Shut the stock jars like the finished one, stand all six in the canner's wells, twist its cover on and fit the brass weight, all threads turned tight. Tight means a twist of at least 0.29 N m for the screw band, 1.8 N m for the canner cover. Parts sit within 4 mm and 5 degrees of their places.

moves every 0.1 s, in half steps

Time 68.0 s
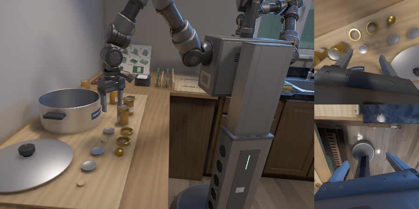C521 R633542596500600499598501519110e696464595 L458585457501600500442500419078e491461466

L573558430500502500500e467528496
L555566452e456544491
L536568470500502500500e463552475
L519560482
L508544491
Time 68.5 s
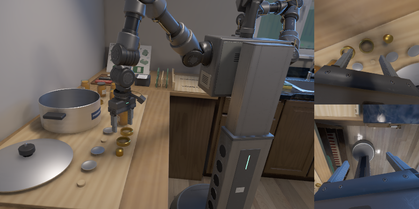C521 R632542596500600499598501519110e696464595 L471601445500600500441501420078e483471461

L504524495
hold
hold
hold
L501510502
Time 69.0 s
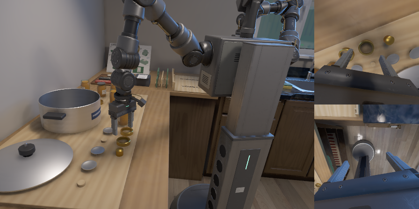C521 R633542596499600499598501519110e696464595 L471604444500600500441500419078e482474460

L504524502
L504542502
L502552503
L501552502
L500542500
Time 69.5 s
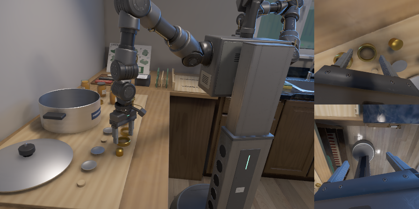C521 R632542596499600499598501519110e696464595 L472616445501600500441500419078e477483456

L500528500
L500516500500500500468
hold
hold
hold
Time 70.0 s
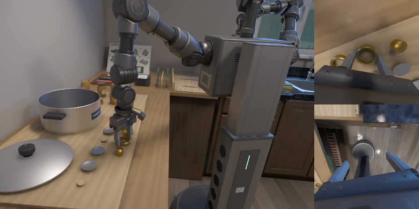C521 R633542596499600499598501519110e696464595 L472619445501600500441501419058e476487455

hold
hold
L500498500
L500482500
L501462502
L498432504
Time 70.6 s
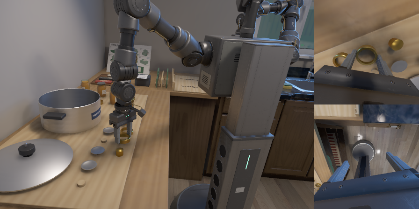C521 R632542596500600500598501519110e696464595 L472615445501600500441500419058e477483456

L489412509
L473402518
L458410531
L435418547500500500500
L420430561
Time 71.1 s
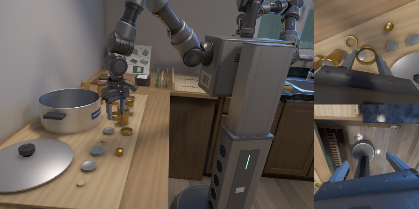C521 R633542596499600500598501519110e696464595 L463592451500600500441500419058e484465469

L409442574
L403454584
L402466594
L406476601e471506558
L412484607e467512559
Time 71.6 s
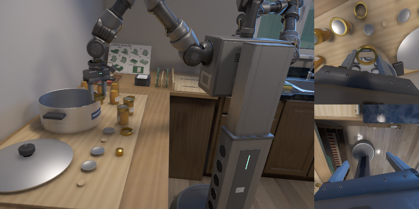C521 R633542596499600500598501519110e696464595 L439581474501600499441500419058e480461486

L418490610e468516556
L422494617e467522554
L429498620e466526557
L438500624
L445502629
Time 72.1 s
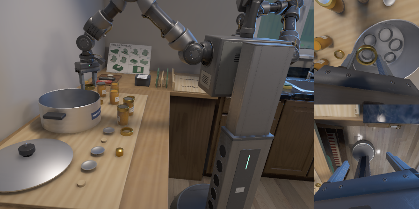C521 R633542596499600500598501519110e696464595 L419580507501600499441500419058e471467501

L454502633
L463504635e477530571
L471504637e482530577
L478504638e482536568
L487506637e482540561
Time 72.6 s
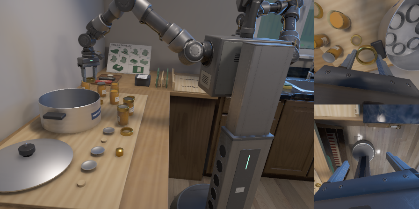C521 R633542596499600500598501519110e696464595 L411581538501600499441500419058e466475519

L492506638e485542566
L500508639e489544573
L507512639e493550576
L513516626e498548573
L514520608e500548564
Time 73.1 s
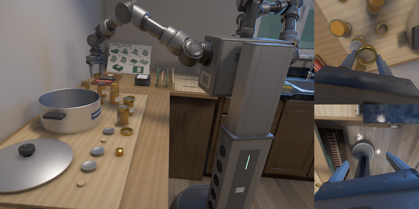C521 R633542596500600499598501519110e696464595 L411584576501600499441500419058e463487538

L510520573e501538546
L506518538e499526526
L504510514
hold
hold
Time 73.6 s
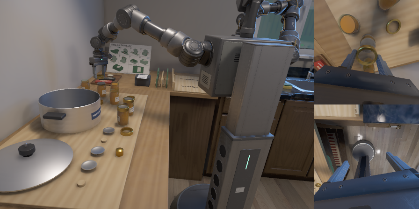C521 R632542596499600500598501519110e696464595 L412588584500600500441500419058e463493544

hold
hold
hold
L511510498491500505500
L521520500484500512500e513502527
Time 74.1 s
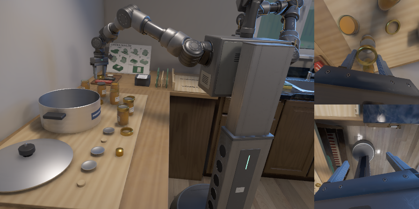C521 R632542596500600499598501519110e696464595 L413588584499600498441498419058e464493545

L522526499478500518500e515508538
L519526496476500519500e517514541
L510522497479500515500e518518543
L502518496483500510500e514520536
L498512497e505516520
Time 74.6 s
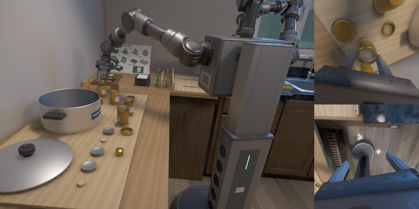C521 R633542596499600499598501519110e696464595 L417595583486597479443474422058e468497555

L496508493497500502500e497510502
L495502491
L494498490
L495500491502500499500
L494500494505500497500
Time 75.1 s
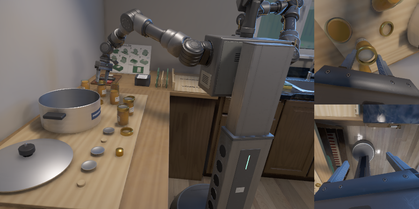C521 R633542596499600499598501519110e696463595 L415595581486597479443475422058e467498554

L496502498512500493500
L499504498516500488500
L499506498520500486500
L499506498521500485500
L500506500518500487500
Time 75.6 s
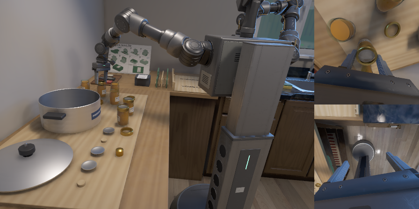C521 R633542596499600499598501519110e696463595 L415597581497600495441494420058e461498544

L501504502515500489500
L501504502
L501502502503500498500
L501500502
hold
hold
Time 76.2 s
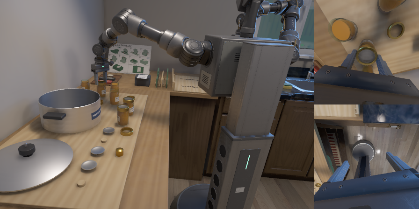C521 R632542596499600499598501519110e696463595 L415597581500600500441500419058e459499540

hold
hold
L501498502
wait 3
L500504500500530500500
L500508500500564500500
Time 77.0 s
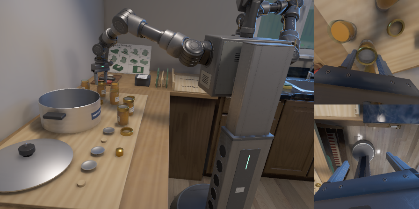C521 R633542596499600500598501519110e696463595 L415597582500600500430500428058e459499540

L501510497499592498500
L501512497499608498500
L501510497498614501500
L501510497500614500500
L500508496500616500500
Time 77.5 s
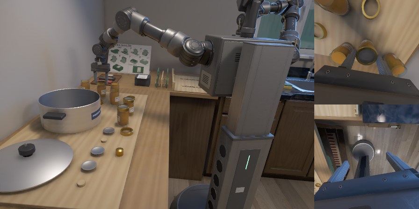C521 R633542596499600500598501519110e696463595 L416598582501600500401501515058e462496544

L500508496500618500500e518488527
L500508496500616500500
L501508497498616501500
L498508497500616500500
L498508497500616500500
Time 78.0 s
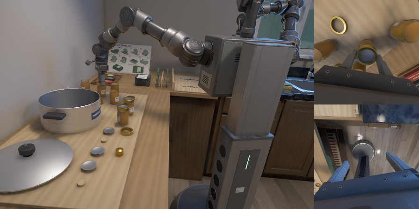C521 R633542596499600499598501519110e696464595 L416598582500600499453501588058e466493550

L498508497500616500500e505500509
L498508497501616502500e498502501
L498508497502616499500e497502495
L498508497502616499500e499502498
L499508498500616500500e497502499
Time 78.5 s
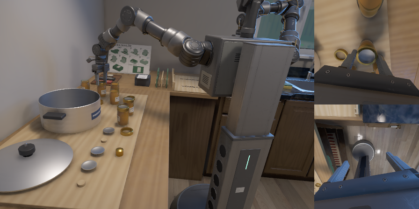C521 R633542596499600499598501519110e696464595 L416598581500600500559500581058e467493551

L499508498500618500500e496504498
L499508498502618499500e497504499
L499508498502614499500e497504499
L499508498502616499500e497504499
L499508498501616497500e496508498
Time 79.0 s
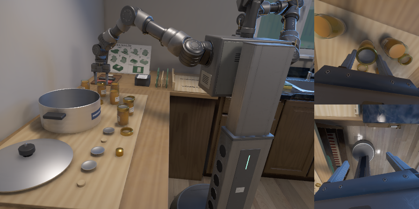C521 R633542596499600499598501519110e696464595 L416598581499600500600501492058e467493552

L497508499501618497500e496508498
L499508498502618499500e497504499
L499508498500614500500e497506502
L499508498499616498500e498506501
L498508501499616498500e498510504
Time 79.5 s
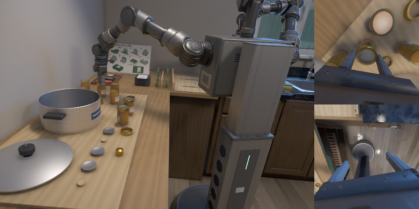C521 R633542596499600499598501519110e696464595 L415598581500600500544500410058e467494552

L497508499499616498500
L500508500500616500500
L500508500500612500500
L500506500499600498500
L499502498500584500510
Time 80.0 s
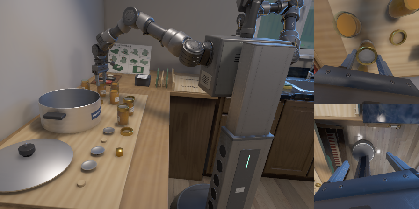C521 R633542596499600499598501519110e696464595 L415599581501600500453501412058e469495556

L502502499498550501507
hold
L501500497499504498500
L499496498500496500500
L499480498500466500500
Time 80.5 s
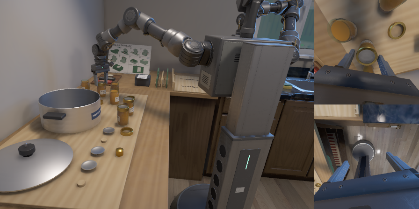C521 R633542596499600499598501519110e696464595 L415598581500600500442500419065e470496558

L502466499500432500500
L503472501500404500500
L502488499500388500479
L500498500500380500500
L500500500500380500500
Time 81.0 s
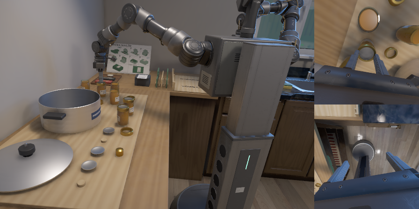C521 R633542596499600499598501519110e696464595 L416594581500600500530500404044e469491552

L500500500500380500500e480500470
L500500500500380500500
L500498500500380500500
L500500500500380500500
L500500500500380500500
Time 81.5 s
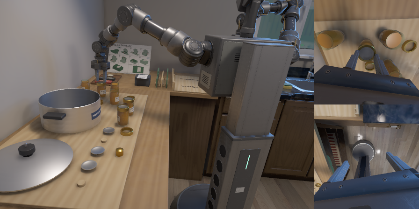C521 R633542596499600499598501519110e696464595 L416594581500600501598500481044e464491545

L500500500500384500500
L500502500500400500500
L500506500500422500500
L500510500500466500500
L500512500500508500500
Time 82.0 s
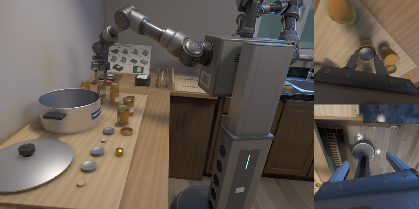C521 R633542596499600499598501519110e696464595 L415595581500600501590500543044e461494541

L499514498499552498500
L499520498499582498500
L498528497499598498500
L498534497498600497500
L496542498498600497500
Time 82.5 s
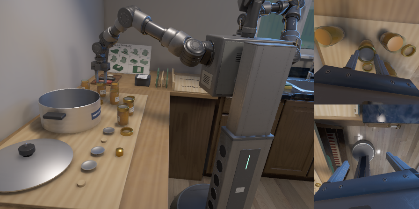C521 R634542595499600500598501519110e696463595 L416595581500600500596500472044e464494546

L495546496500602496500
L495548496500602496500
L495548496500600496500
L496548498500588496500
L496548498498576497500
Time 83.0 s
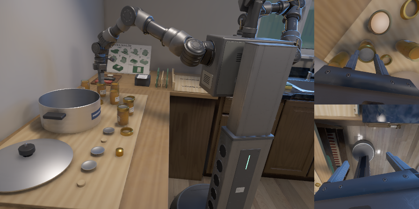C521 R634542595499600500598501519110e696464595 L416596581501600500544500410044e466494551

L496546498498568497500
L496546498500566496500
L495546499500566496500
L495546499500566496500
L496546500500566496500
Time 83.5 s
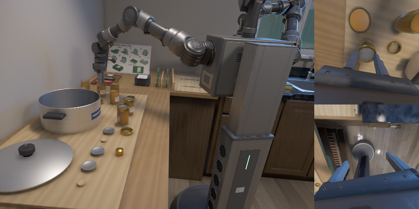C521 R634542595499600500598501519110e696464595 L416596581501600500489500401044e468495554

L496546500500566496500
L497546499500568496500
L496546498500564496500
L490510503499486498500
hold
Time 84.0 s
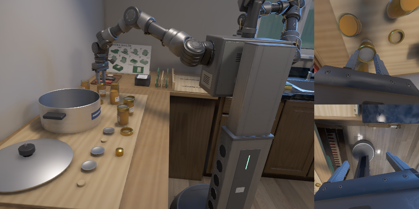C521 R633542596499600499598501519110e696464595 L415596582501600500466500406044e469496557

hold
hold
hold
hold
L497506499500502500500
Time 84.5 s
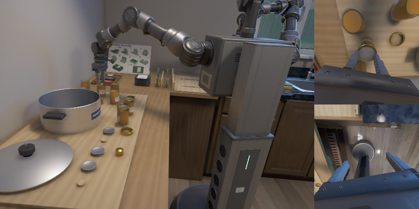C521 R633541596499600500598501519110e696463595 L414596582501600500468500405044e469495556

L498498501501502502500
L498486501
L501472497501500502528
L504464484500494500500
L509462464500484500500
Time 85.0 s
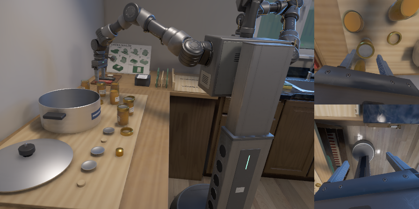C521 R632541596500600499598501519110e696463595 L414591581500600500469500405061e471490555

L515464434500468500500
L518468404500452500500
L522474379500440500500
L524478370500436500500
L526484365499434498500
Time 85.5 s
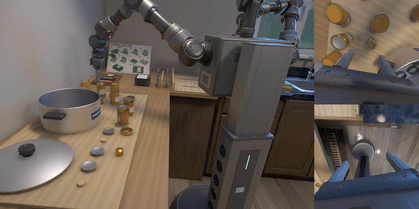C521 R633541596500600499598501519110e696463595 L420583553500600501517501401072e473475541

L527488367499434498500
L525492368499434498500
L525492368497434499500
L526494365497434499500
L524494366500434500500
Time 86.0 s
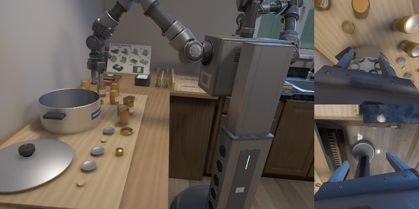C521 R633542596499600499598501519110e696464595 L426581519500600500570500428072e474465520

L526496365500434500500
L525496368500436500500e509488428
L525496368497436499500
L524496366497434499500
L523498369499434498500
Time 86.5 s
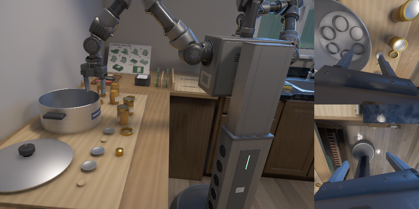C521 R633542596499600499598501519110e696464595 L433580484500600500598500479072e476462499

L525498368500434500500
L526498365500434500500
L524500366498434501500
L524504366497434499500
L525508368499434498500
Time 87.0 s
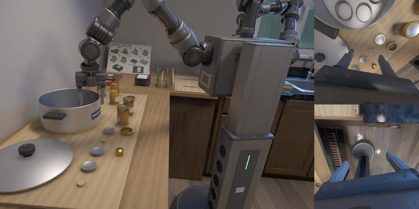C521 R633542596499600499598501519110e696464595 L439580449500600500593500538072e480464477

L526512369500436500500
L525518368498434501500
L525526368498436501500
L523536373499438498500
L520550387499444498500
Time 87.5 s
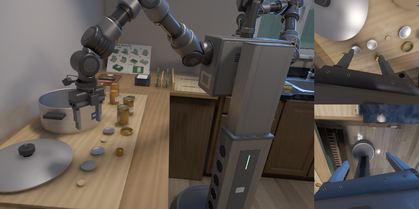C521 R633542596499600499598501519110e696464595 L445586419500600501561499579072e485475454

L516560405498452501500
L512568428498466501500
L507568452498478501500
L502558476497488499500
L501544490497494499500
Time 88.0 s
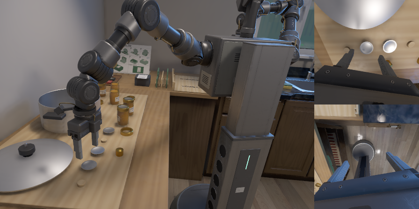C521 R633541596499600499598501519110e696464595 L448603402500600500535500594072e486491441

L499522498
L500508500
hold
hold
L501514502
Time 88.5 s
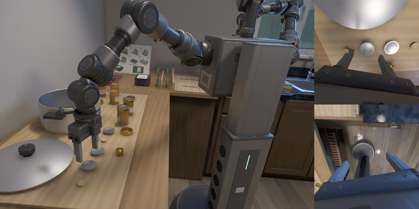C521 R633542596499600499598501519110e696464595 L448605402500600500535500594072e485494440

L501532502e505522485
L501548502e508536477
L502550499e507542475
L502540499e504532484
L501524502500500500468
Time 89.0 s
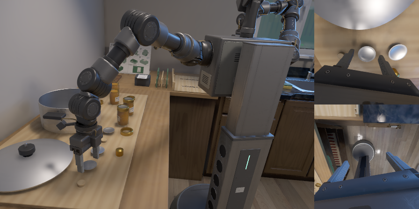C521 R632541596499600499598501519110e696464595 L449615402500600500535500594072e487502435

L501510502
hold
hold
hold
hold
L500496500
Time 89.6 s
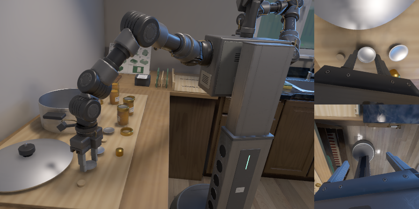C521 R633542596499600499598501519110e696463595 L449617402500600500535500594051e486503435

L500482500
L499462503
L496434509
L493414520
L487408538500498500500
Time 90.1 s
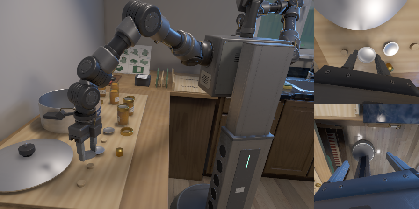C521 R632542596500600500598501519110e696463595 L448607403500600500535500594051e488493438

L481412559
L472422583
L467434602503498501500
L465446620503496501500
L468460627500496500500
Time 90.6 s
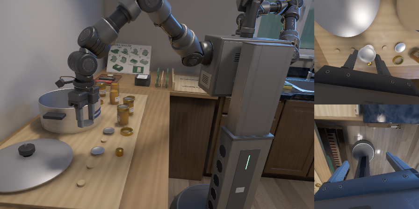C521 R633542596500600500598501519110e696463595 L442587423500600500534500594051e488475452

L471470633500496500500
L474478635502496499500e490472547
L480486637
L484492636502496499500
L490496638
